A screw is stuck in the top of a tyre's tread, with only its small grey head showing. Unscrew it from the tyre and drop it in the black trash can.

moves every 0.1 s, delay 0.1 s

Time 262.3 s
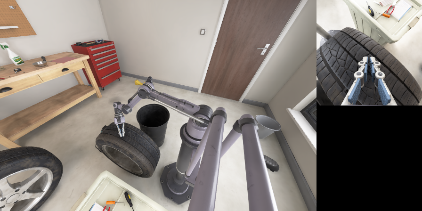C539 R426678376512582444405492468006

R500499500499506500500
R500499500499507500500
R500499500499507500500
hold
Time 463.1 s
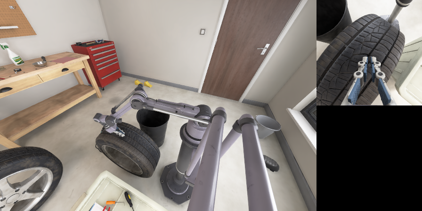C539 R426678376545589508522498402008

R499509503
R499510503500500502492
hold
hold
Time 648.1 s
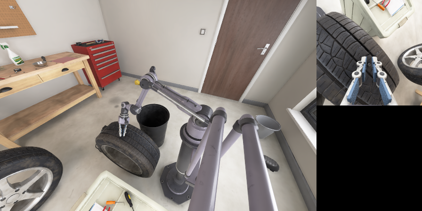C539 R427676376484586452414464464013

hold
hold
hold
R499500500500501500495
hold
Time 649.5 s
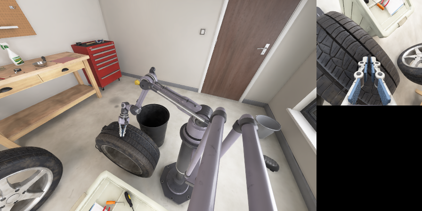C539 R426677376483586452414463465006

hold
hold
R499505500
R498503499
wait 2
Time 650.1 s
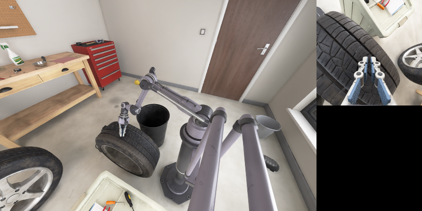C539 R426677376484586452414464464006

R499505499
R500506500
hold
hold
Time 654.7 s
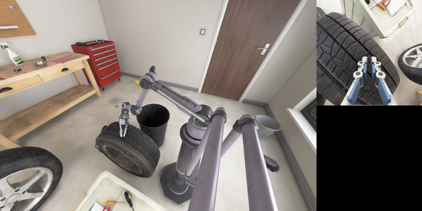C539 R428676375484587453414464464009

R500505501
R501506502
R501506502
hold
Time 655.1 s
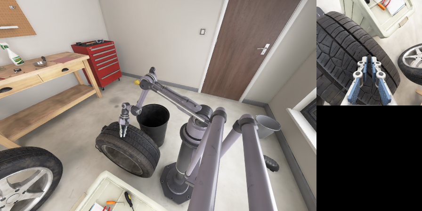C539 R427678375483586452414464464009

hold
R501501501
R501498500
R501497500
R501498501
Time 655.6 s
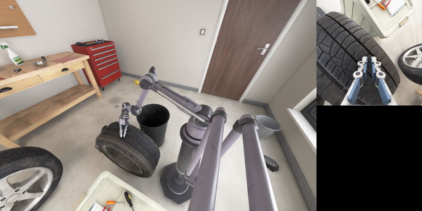C539 R427677375484587453414464464009

hold
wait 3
R500500499
hold
hold
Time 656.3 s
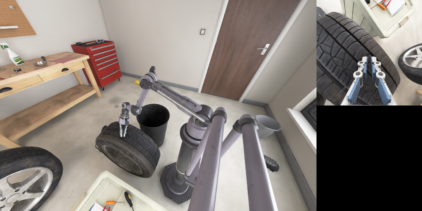C539 R428677375484587453414464464009

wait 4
R501500501
hold
hold
hold
R500501500
R500502500
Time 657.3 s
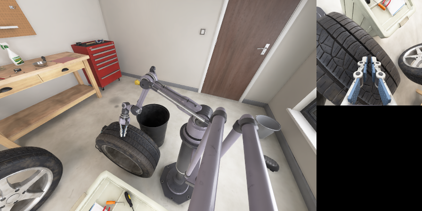C539 R428677375484587453414464464009

hold
R500501500
R500502500
R500504501
R500505501
R500506502
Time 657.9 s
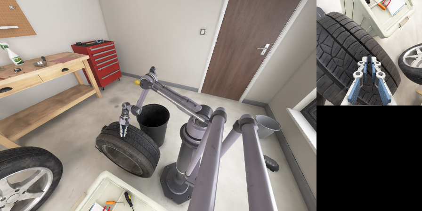C539 R428677375484586453414464464009

hold
hold
R500502501501500499504
R500499500
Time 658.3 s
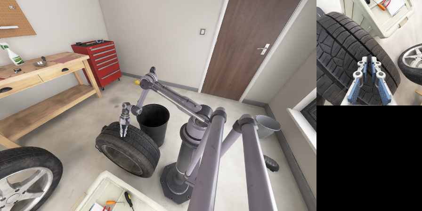C539 R428677375483586452414463464009

R500498500500500500496
R500499500500500500500
hold
hold
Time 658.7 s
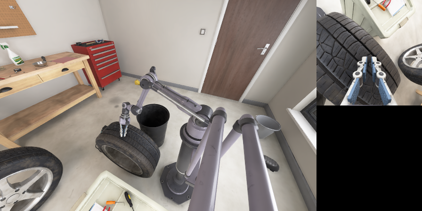C539 R428677375484586452414464464007

R499500500
R498500499
hold
hold
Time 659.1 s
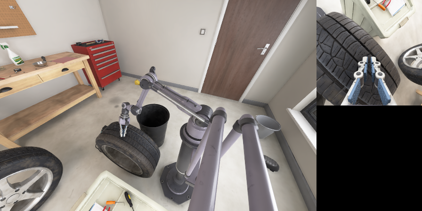C539 R428677375484586452414464464007

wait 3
R500501500
hold
R500502500
R500503501
R500505501
R500506502
hold
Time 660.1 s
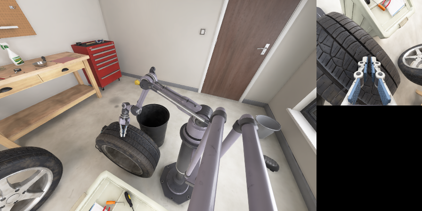C539 R428677375484586452414464464007

hold
R500507502
R500508502501501499492
R499509502
R500510502502500499500
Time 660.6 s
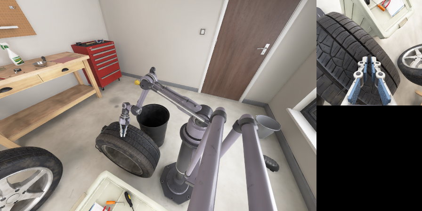C539 R428677375483586451414463464008

hold
hold
hold
R500510503503493498500
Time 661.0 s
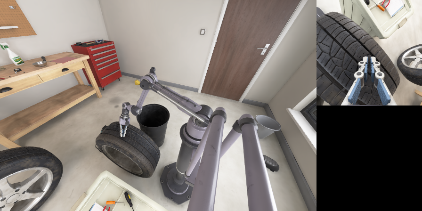C539 R427677375483585451414462464005

R500511503504485498500
R500511504504482497500
R500511504504482497500
R499511503505481498500
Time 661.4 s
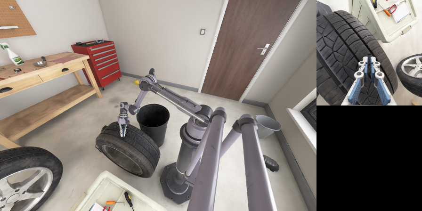C539 R427677376491586450420464452005

R498511501504483499500
R498511500503490499500
hold
R499513499502499500500
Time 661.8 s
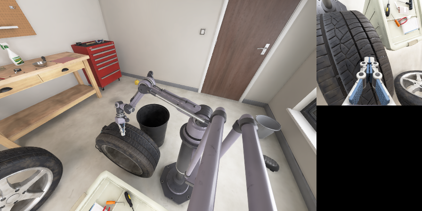C539 R427677377506588452435467432000

hold
hold
R499508499502500500510
R499503500502500500507
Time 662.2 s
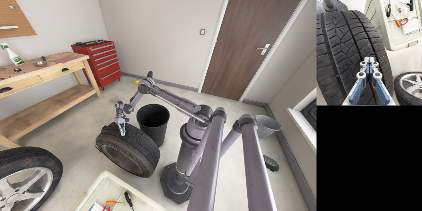C539 R427677377506588453436467431000

R499500499
R500497500500502500500
R501496499499508501500
R502496498499515501500
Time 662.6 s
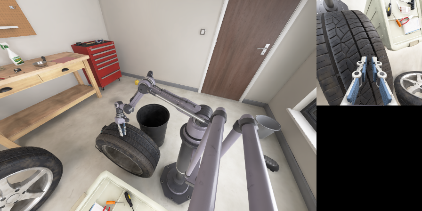C539 R427676377506588453435468431013

R501498498499518501500
R501500498498518501500
R501500497498518501500
R500500497498517501500
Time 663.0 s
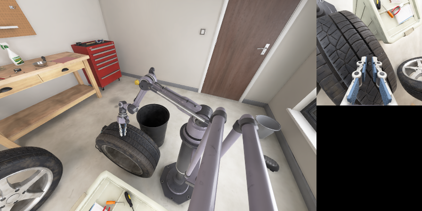C539 R428676376493587452421466450013

R500501499499511501500
R500502500
hold
hold
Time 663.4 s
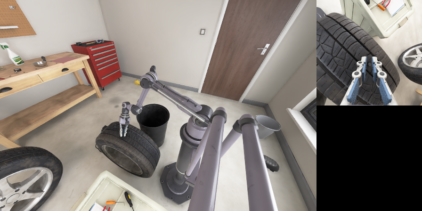C539 R428676375483586453414464465013

hold
R500500500500500500496
hold
hold
hold
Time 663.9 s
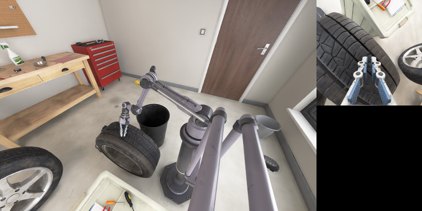C539 R428676375483586452414464465008

R499500500500501497500
R498500500499504492500
R497500499499504491500
R498501498499502495500
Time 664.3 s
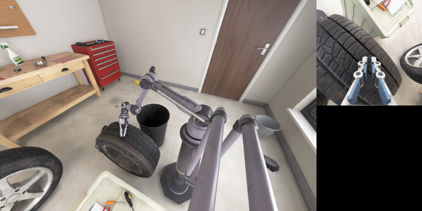C539 R428676375487587452411469467008

hold
hold
hold
R500501500
R500502500
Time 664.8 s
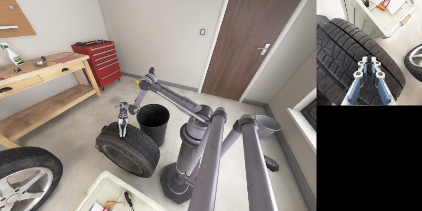C539 R427676375490587452409473469008

hold
R500501500
R500502500
R500503501
R500504501
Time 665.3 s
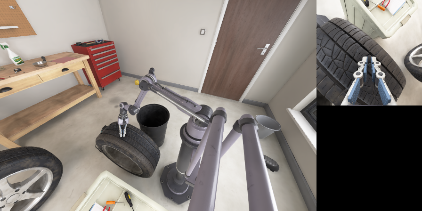C539 R427677375490587452409472469008

R500505502
R500505503
hold
hold
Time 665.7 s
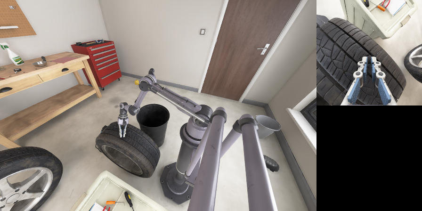C539 R427678375490587451409472469009

R501500502501501500504
R501496500
hold
R500498499501500500496
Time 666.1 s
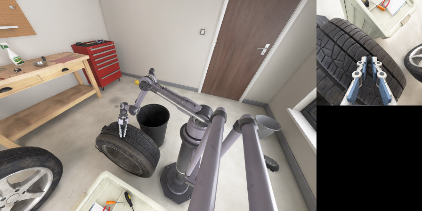C539 R427677375490587451409472469013

hold
R500500500
hold
hold
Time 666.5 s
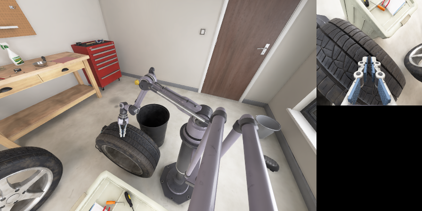C539 R427677374490587452409472469007

R500500502
R500499503
R499499501
R499500499
hold
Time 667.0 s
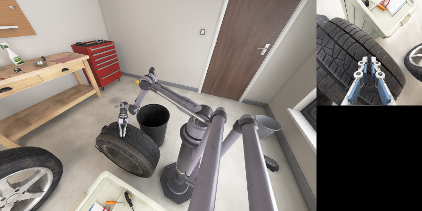C539 R427676375490587452409472469007

hold
hold
R501500501
hold
hold
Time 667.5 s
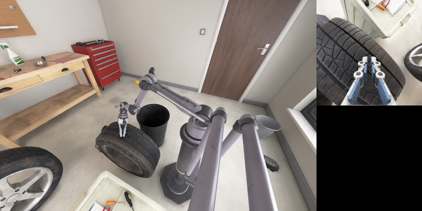C539 R427677375490587452409472469007

R500500499
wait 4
R500500501
R499500500
R499501499
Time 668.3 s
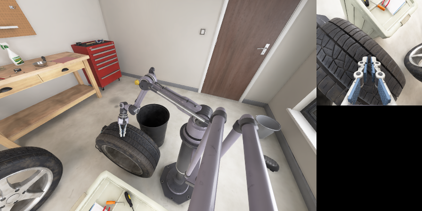C539 R427677375490587452409472469007

hold
hold
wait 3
R500501500
hold
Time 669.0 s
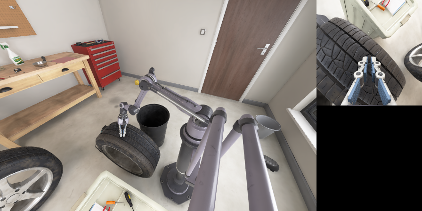C539 R427677375490587452409472469007

R500502500
R500503501
R500504502
R500505502
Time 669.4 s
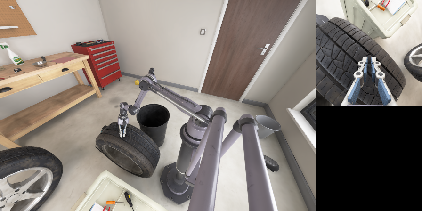C539 R427677375490587452409472469008

R500505503
hold
hold
R501499502
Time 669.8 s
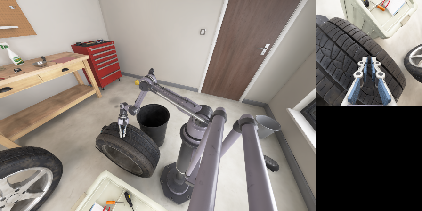C539 R427678375490587451409472469008

R501496501
R501496501
R501497502
hold
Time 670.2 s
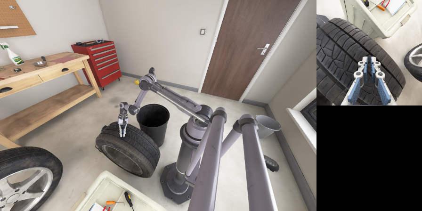C539 R427677375490587452409472469007

R500500499
hold
hold
hold
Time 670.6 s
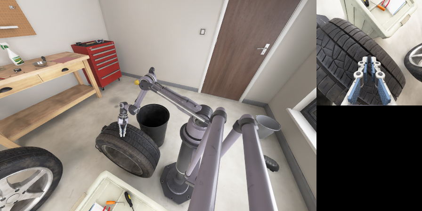C539 R427676375490587452409472469007

R500500501
R500500502
R500500501
R500500499
hold
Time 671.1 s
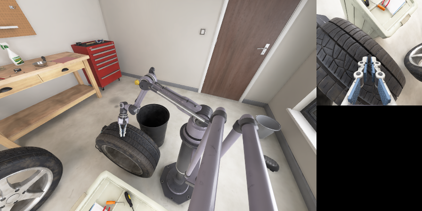C539 R427676375490587452409472469007

hold
hold
R500500501
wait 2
R500501499
hold
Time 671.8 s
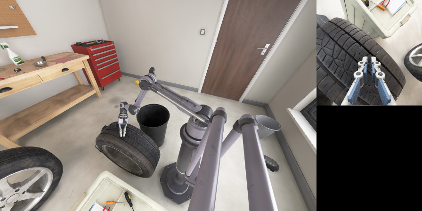C539 R427676375490587452409472469007

hold
hold
R500499501
hold
R500500500
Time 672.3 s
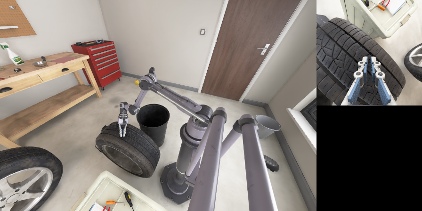C539 R427676375490587452409472469007

hold
R499500499
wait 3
R501500501
hold
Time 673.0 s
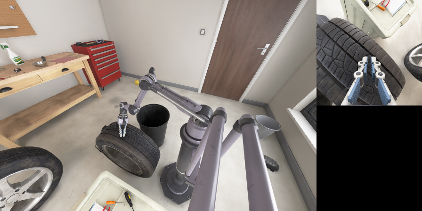C539 R427676375490587452409472469007

hold
R500501499
hold
hold
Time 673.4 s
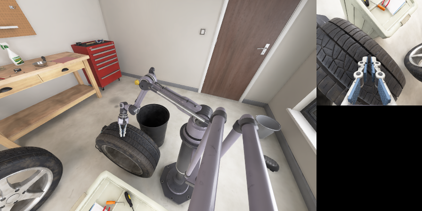C539 R427677375490587452409472469007

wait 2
R500501500
hold
R500501500
R500502500
R500503501
R500505501
R500506502
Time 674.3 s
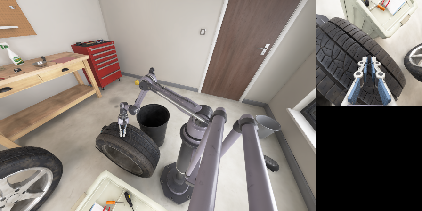C539 R427677375489587452409472469008

hold
hold
hold
hold
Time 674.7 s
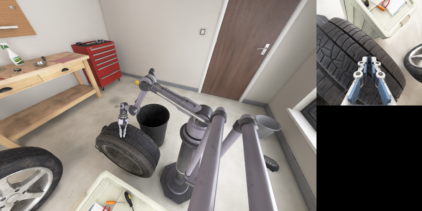C539 R427678375490587451409471469008

R501500502501500499505
R501496500
R500496500501501500497
hold
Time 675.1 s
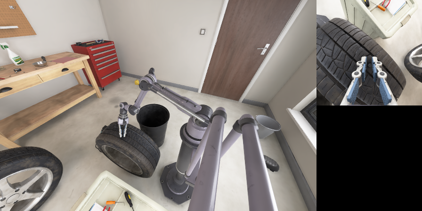C539 R427677375490587452409472469013

hold
hold
R500499501
R500499502
hold
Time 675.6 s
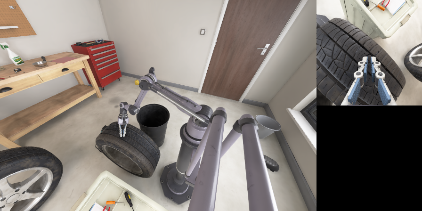C539 R427677375490587452409472469007

R500501499
hold
hold
hold
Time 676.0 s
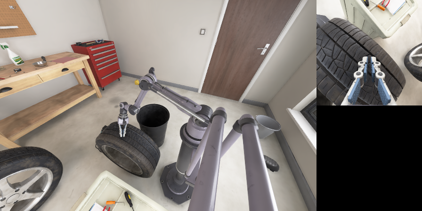C539 R427677375490587452409472469007

hold
R500501500
hold
R500501500
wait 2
R500503501
R500504502
R501505503
R501505503
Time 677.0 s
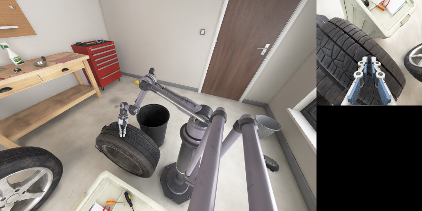C539 R427677375490587452409472469008

R501505503501500499500
hold
hold
R501501502501501499505
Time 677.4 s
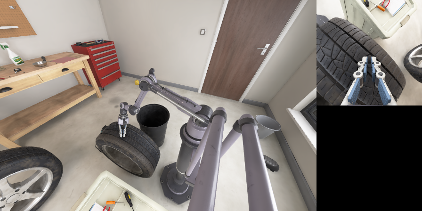C539 R427677375490587451409472469008

R501498500
R499497500501500500497
hold
hold
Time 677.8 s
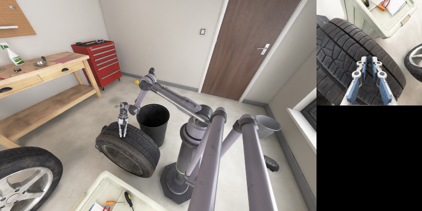C539 R427677375490587452409472469010

hold
R501499501
hold
hold
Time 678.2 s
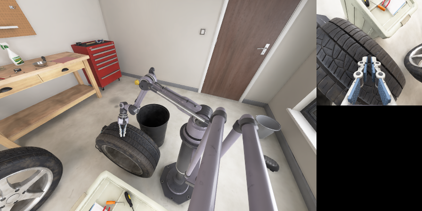C539 R427676375490587452409472469008

R499500499
hold
hold
hold
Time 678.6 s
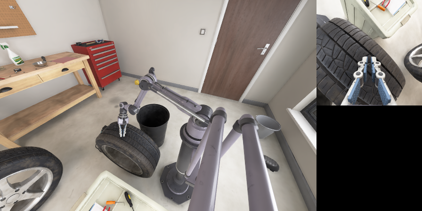C539 R427676375490587452409472469008

R501500501
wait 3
R500501499
hold
hold
